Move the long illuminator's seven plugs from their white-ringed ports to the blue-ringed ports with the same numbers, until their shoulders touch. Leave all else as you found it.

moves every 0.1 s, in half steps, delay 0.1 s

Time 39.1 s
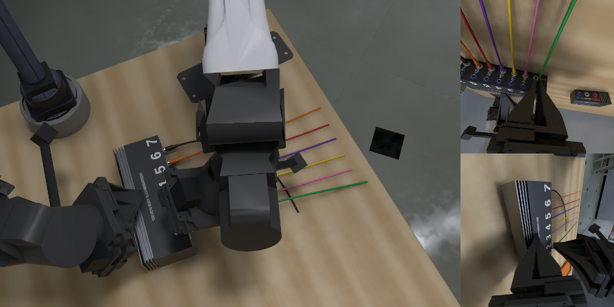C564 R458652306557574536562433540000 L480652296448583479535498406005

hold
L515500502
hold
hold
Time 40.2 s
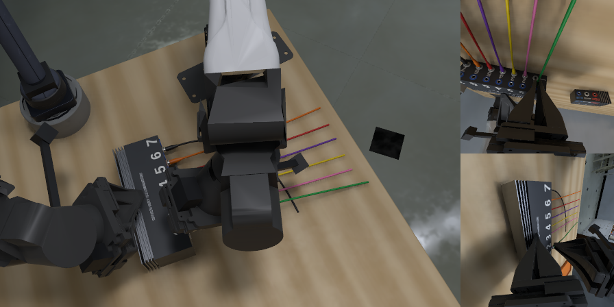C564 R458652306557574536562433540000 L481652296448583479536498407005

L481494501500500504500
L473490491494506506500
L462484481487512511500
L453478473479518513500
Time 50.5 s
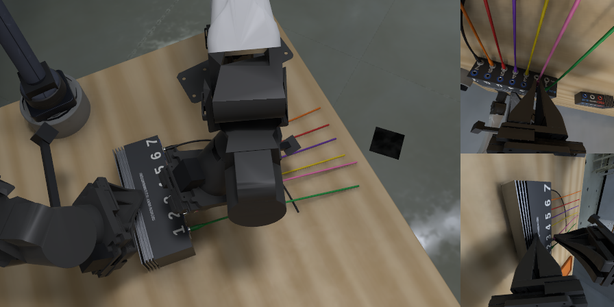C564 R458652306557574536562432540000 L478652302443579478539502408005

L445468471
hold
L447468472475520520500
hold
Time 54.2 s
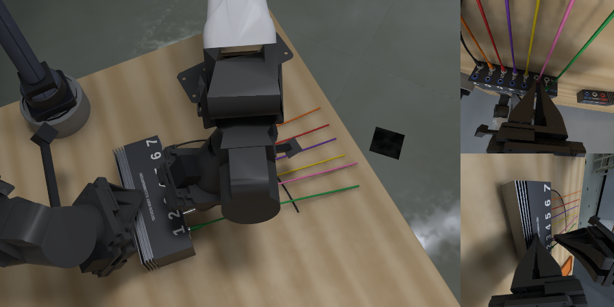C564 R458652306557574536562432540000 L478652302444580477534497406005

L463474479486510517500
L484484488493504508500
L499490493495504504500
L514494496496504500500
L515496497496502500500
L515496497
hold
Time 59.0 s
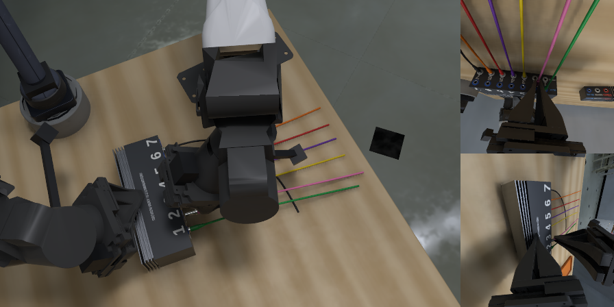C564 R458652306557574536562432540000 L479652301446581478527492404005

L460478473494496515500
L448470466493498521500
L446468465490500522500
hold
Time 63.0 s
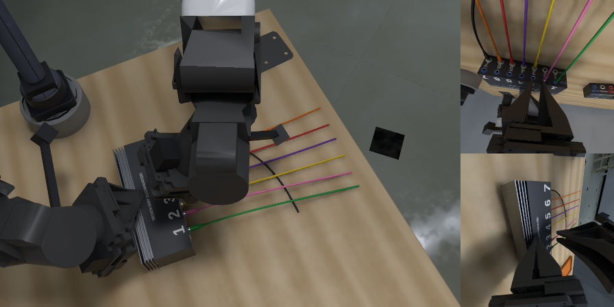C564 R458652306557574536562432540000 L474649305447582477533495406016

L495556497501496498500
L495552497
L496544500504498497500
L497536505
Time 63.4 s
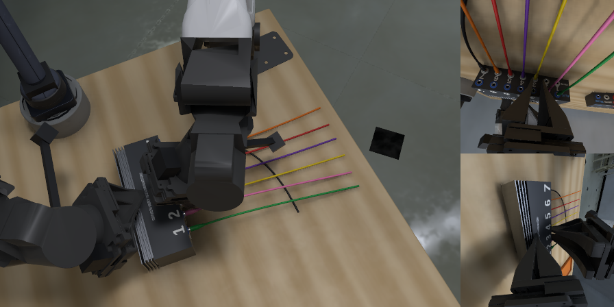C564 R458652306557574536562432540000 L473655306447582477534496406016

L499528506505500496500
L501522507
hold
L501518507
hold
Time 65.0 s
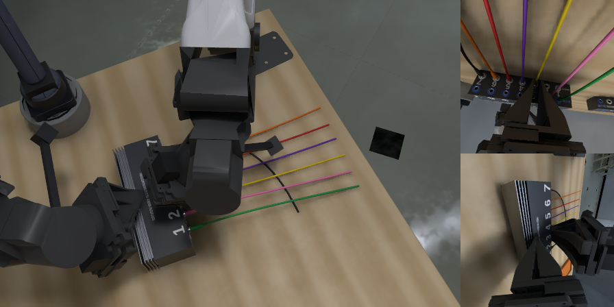C564 R458652306557574536562432540000 L472658306447582479533497406006

L498496495
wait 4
L526508515504496489500
L553518532510490478500
L562520540512490475500
L565522544515490474500
L558518540512494479500
L546510533509498484500
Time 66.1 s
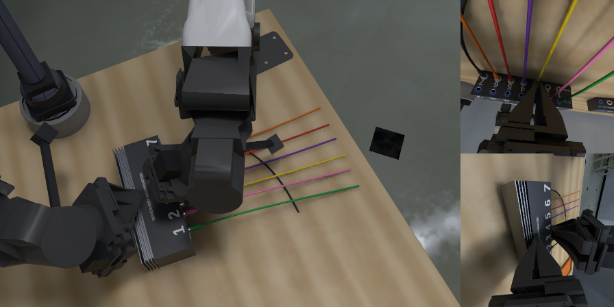C564 R458652306557574536562432540000 L474658307448582478535497406005

L525494512499504493500
L508476491490508506500
L501464478484508512500
L505460471481506513500
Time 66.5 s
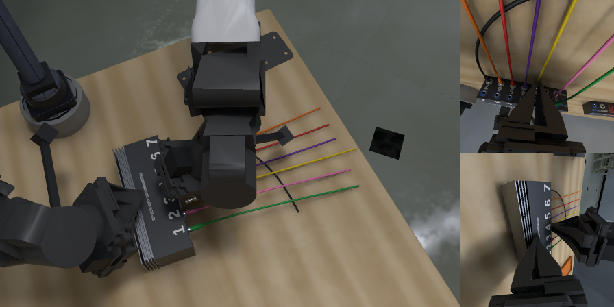C564 R458652306557574536562432540000 L478658309451585479535497407005

L504460472482504511500
hold
hold
hold
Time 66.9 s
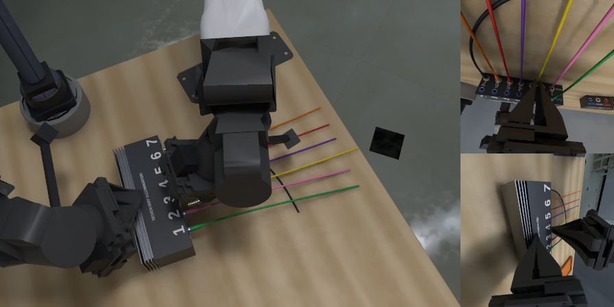C564 R458652306557574536562432540000 L480656306448582475535494407005

L490480497499502506500
L485480503504500505500
L482476504506502506500
L482472504506502506500
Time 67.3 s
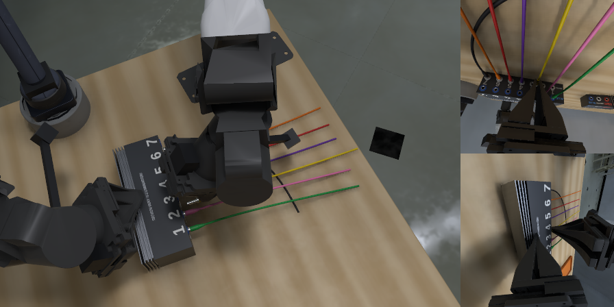C564 R458652306557574536562432540000 L479655307448582476534495406005

L483472502
L484474500503502506500
L484478500
L485480498
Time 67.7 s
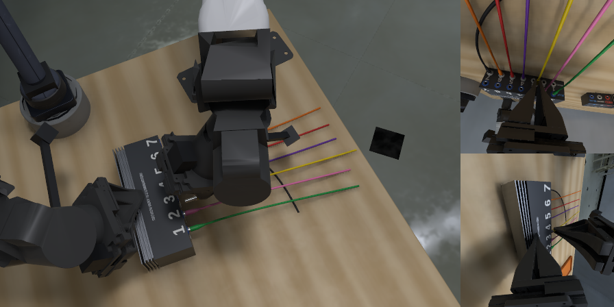C564 R458652306557574536562432540000 L478653307447582478534497406005

L486482497
hold
hold
hold
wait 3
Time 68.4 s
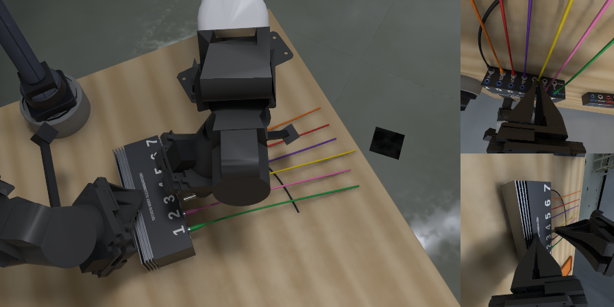C564 R458652306557574536562432540000 L478652307447582479534497406005

L485490494496506507500
L482492495493512508500
L480492495493514508500
L478492494492514509500
L477492496494512510500
L476490493494510510500
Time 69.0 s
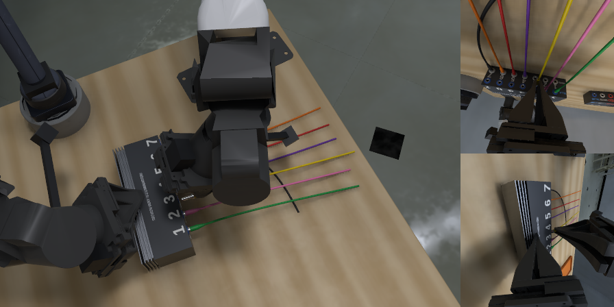C564 R458652306557574536562432540000 L477652307445581479531497405005

L477490487493504508500
L475488479492500507500
L462480474490500510500
L445472471484504516500
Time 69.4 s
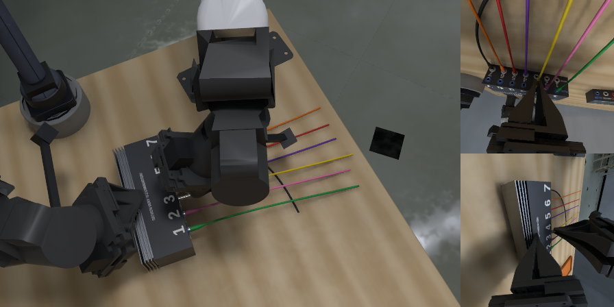C564 R458652306557574536562432540000 L476652307444580479530497405005

L443468470
hold
hold
L455470474482508520500
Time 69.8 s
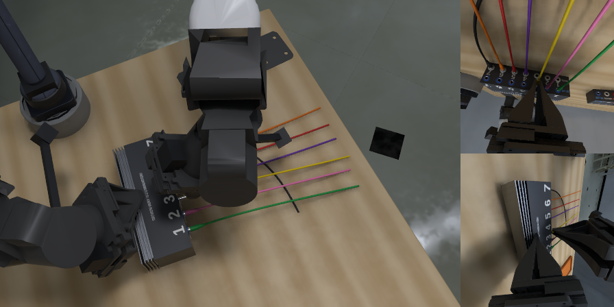C564 R458652306557574536562432540000 L474652306445581479532497405005

hold
hold
R337680475469506588500 L428444453472514530500
R336696474464506592500 L402422433461520540500
R337698472462506591500 L389418428461524545500
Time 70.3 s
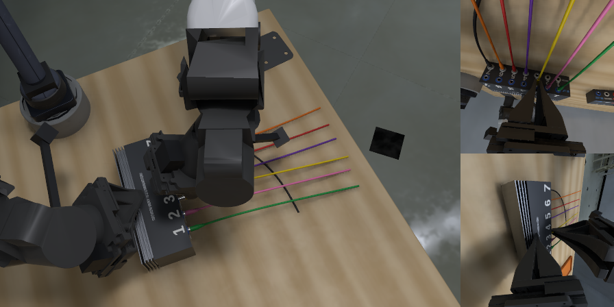C564 R458652306557574536562432540000 L474652306445581478532497405005

L382420429461526549500
L383420430461528549500
L395424434464526548500
L417440448471520539500
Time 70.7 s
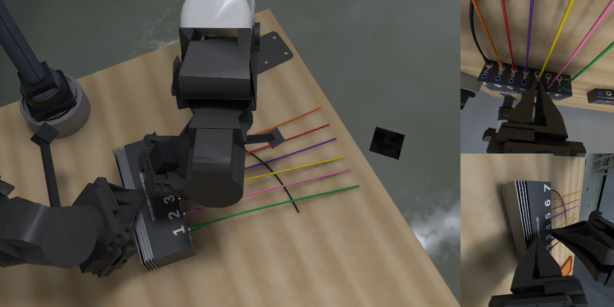C564 R458652306557574536562433540000 L472651306445581478533496406005

R338694470 L442458465480514528500
R338678470469506588500 L468476480487508515500
R339664471472506585500 L491492492495502504500
R339660471475506585500 L510504503501498494500
L522510510505494487500
L513508505503496490500
L502502497499498497500
L498500495
R339662476474506586500
hold
hold
L498500495498500499511
R337664475
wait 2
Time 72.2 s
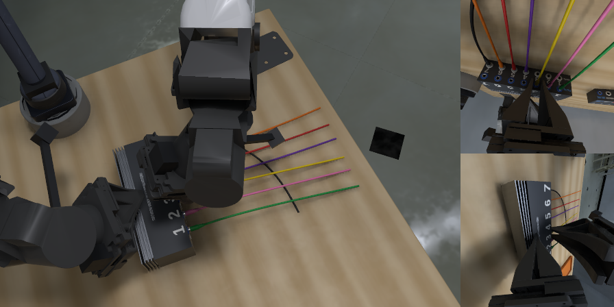C564 R458652306557574536562432540000 L472652306446581479533497406016

L499496497499498497500
L498486499
L504476500
L512466500497498496500
L514462508498498495500
L506468522500496496500
L498478529498496495500
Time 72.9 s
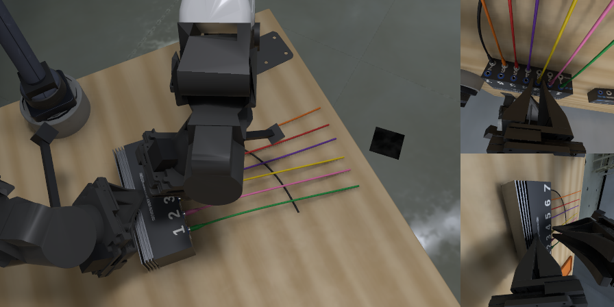C564 R458652306557574536562432540000 L473650307446582479533498406016

L491488527495496497500
L490510522495496497500
L490538517499498497500
L494556506
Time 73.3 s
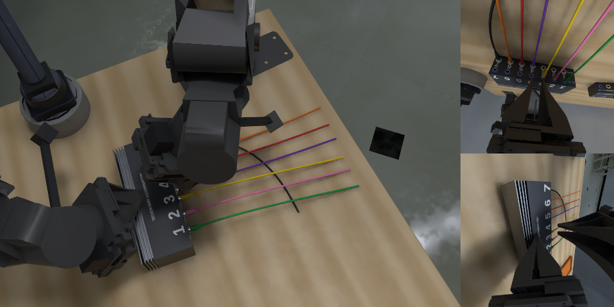C564 R458652306557574536562432540000 L472647310447581477533495406016

L497562498500498496500
L496560495502498497500
L494556499
L495544502504498497500
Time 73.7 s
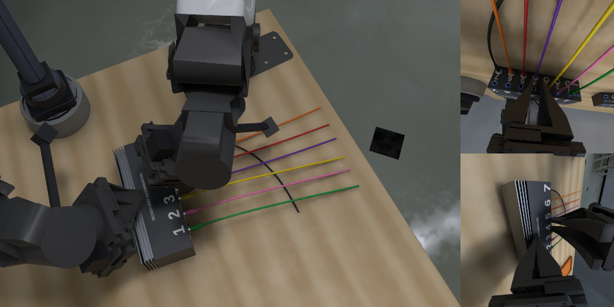C564 R458652306557574536562432540000 L471655311447582478533496406016

L497534505
L499524506504498497500
hold
hold
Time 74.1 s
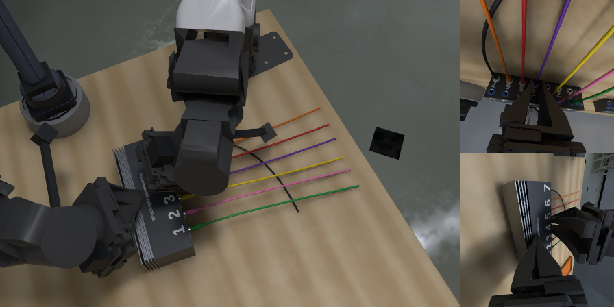C564 R458652306557574536562432540000 L470658311447582478533497406016

hold
L498508503501500498484
L497502498500502500500
L497500498
L498498495497502501500
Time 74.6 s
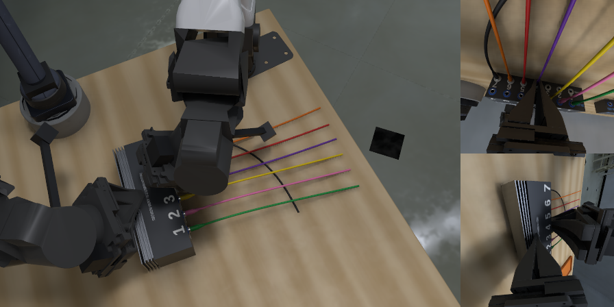C564 R458652306557574536562432540000 L470658312447582479533497406005

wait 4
L525510512504496489500
L550520526511492476500
L558522535513492473500
L561522539515492474500
L555520538513494477500
L547512531507498483500
L534496512500502491500
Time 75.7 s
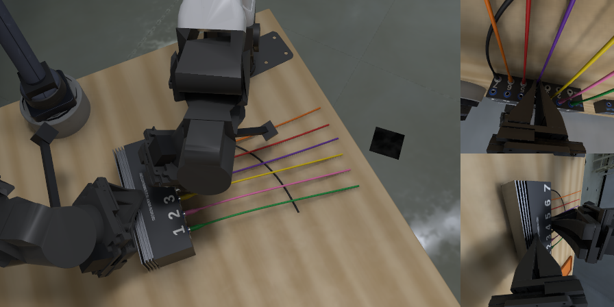C564 R458652306557574536562432540000 L472658312448583479534498406005

L520478493490506501500
L513470485487506507500
L513464477483504509500
L507464476
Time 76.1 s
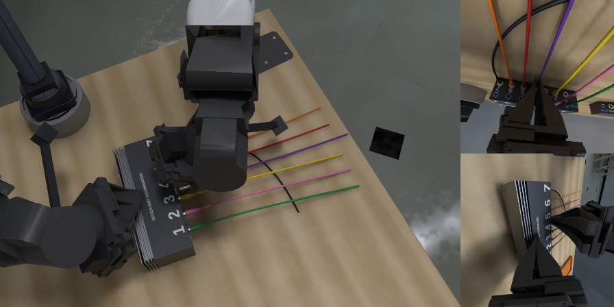C564 R458652306557574536562432540000 L476658313449584479534497406005

hold
hold
hold
L489482499499502506500
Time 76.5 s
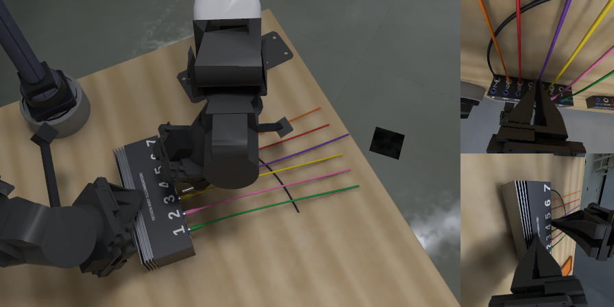C564 R458652306557574536562432540000 L477656312448582476534494406005

L484482505506502506500
L480478507508502507500
L478474506
L480474503
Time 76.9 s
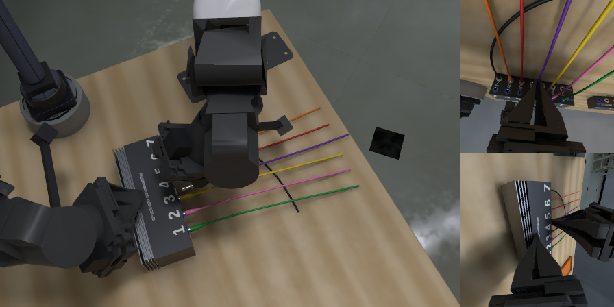C564 R458652306557574536562432540000 L476655312447582477534496406005

L481476501
L485476498
hold
L487482495
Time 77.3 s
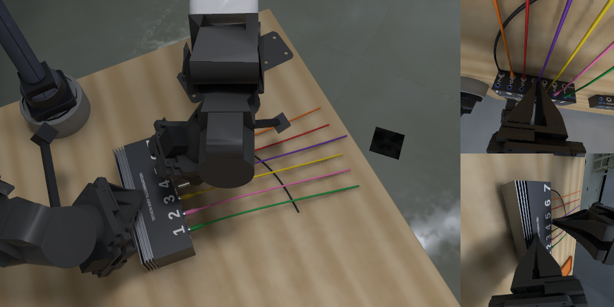C564 R458652306557574536562432540000 L475653312447582479533498406005

hold
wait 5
L493492501502498508500
L496496507506496510500
L499496506505494512500
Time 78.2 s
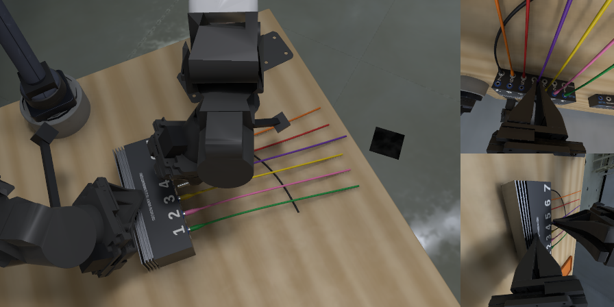C564 R458652306557574536562432540000 L475653312447582479534498406005

L501498507
hold
hold
hold
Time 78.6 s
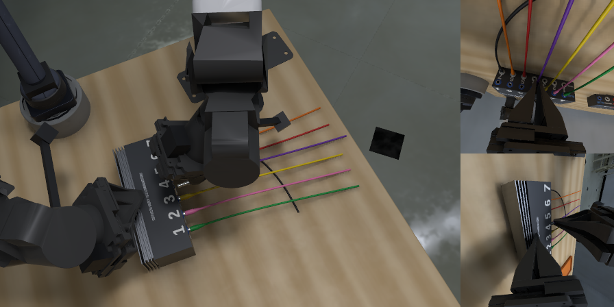C564 R458652306557573536562432540000 L476653312445581478536499407005

L487498507505500507500
L482498508
L477496508507500508500
L477496508506500510500
L476494505505500512500
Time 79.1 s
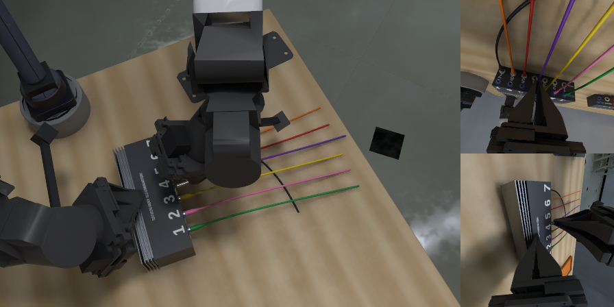C564 R458652306557573536562432540000 L475652313444580479536500407005

L476492502502502513500
L479490493496502507500
L479488481489504503500
L464480475483510506500
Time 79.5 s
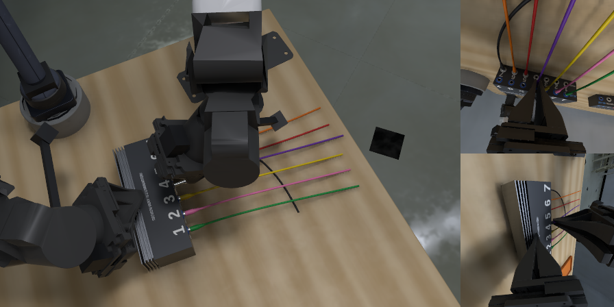C564 R458652306557573536562432540000 L474652313443580479536501407005

L450472470477514512500
L452470471477514512500
hold
hold
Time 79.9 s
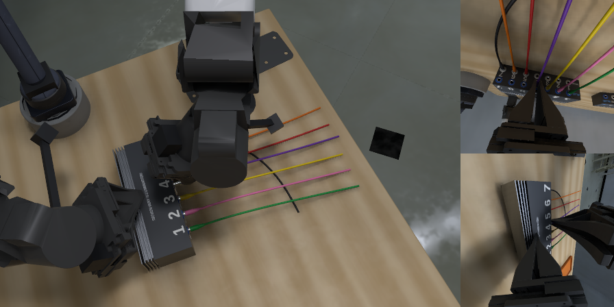C564 R458652306557573536562432540000 L472652312444580479533498406005

L461472476481508517500
L461472476
hold
R337666475 L456468473482508520500
R336680477468506590500 L434446454471514527500
R335694476464506592500 L408424435461518537500
R336696474 L393416428458522543500
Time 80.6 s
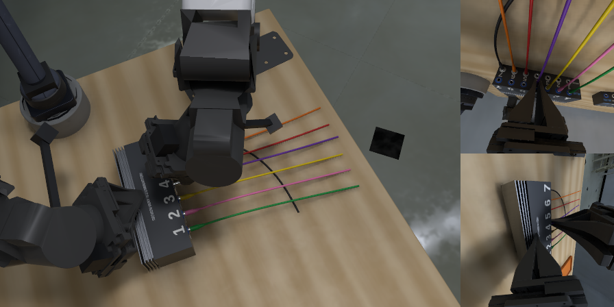C564 R458652306557574536562432540000 L472652312445580479533497406005

R337696472462506591500 L384416425459526548500
L385416426
L396420432462526547500
L417438448471520539500
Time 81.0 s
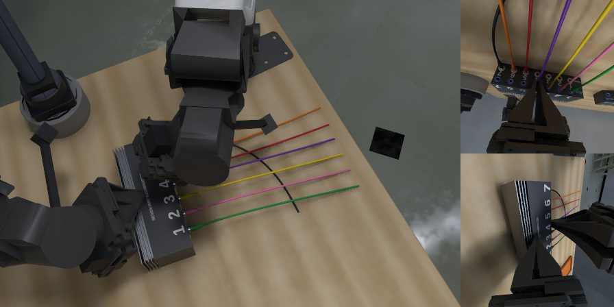C564 R458652306557574536562432540000 L470652311445581478533496406005

R337692472 L441458467480514528500
R337678472469506588500 L467476481489508515500
R339664471472506585500 L490492497496502503500
R339660471474506586500 L509504508504498493500
L521510516507496488500
L514506508505496491500
R339660476474506586500 L504500500500498496500
L501498498499500497500
hold
hold
R337664475 L501498498499500497511
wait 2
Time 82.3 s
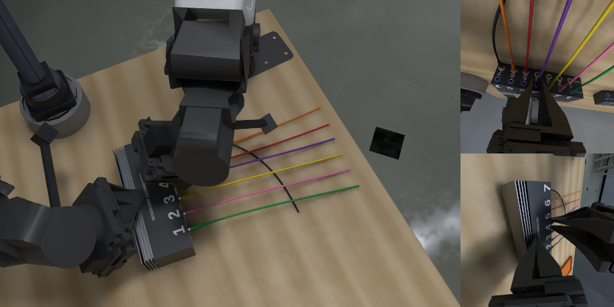C564 R458652306557573536562432540000 L470652312446581479533497406016

hold
L502494501501498498500
L503486502
L508474502502496497500
L515462502498498495500
L514460508498496495500
L508470523500496496500
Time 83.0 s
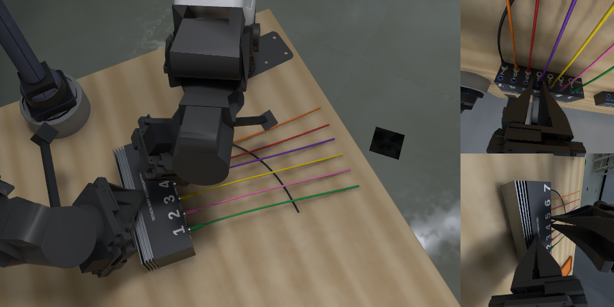C564 R458652306557574536562432540000 L471650313446582480533499406016

L500484532
L493494528497496498500
L493512521497496498500
L490536517
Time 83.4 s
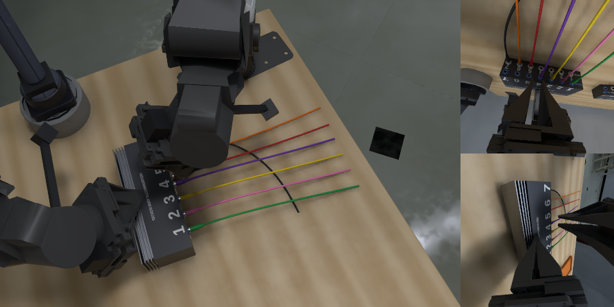C564 R458652306557574536562432540000 L470647315447582477534496406016

L493552508501498498500
L494560499
L495558497
L496556500502498497500
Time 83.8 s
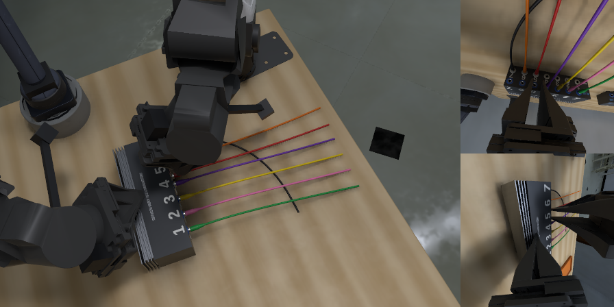C564 R458652306557574536562432540000 L469653317447582478534497406016

L496546503502498497500
L498534503502498497500
L498526503502498497500
hold
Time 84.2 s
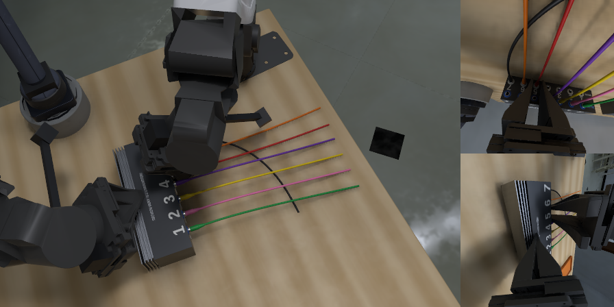C564 R458652306557574536562432540000 L468658318447582479533498406016

hold
hold
L503512504504498497500
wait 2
L499504502501500498484
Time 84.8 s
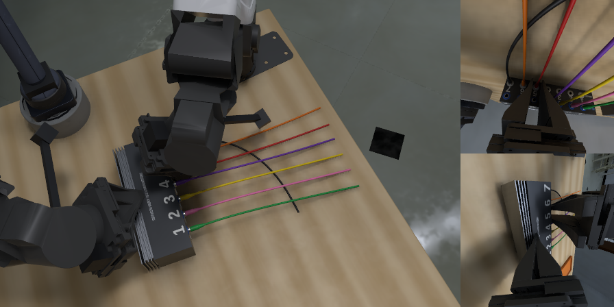C564 R458652306557574536562432540000 L468659318447582479533498406016

L498498499500500500500
L498498499499502502500
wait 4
L522510517507498488500
L547522531513494477500
L558526540515492474500
L563526543516492472500
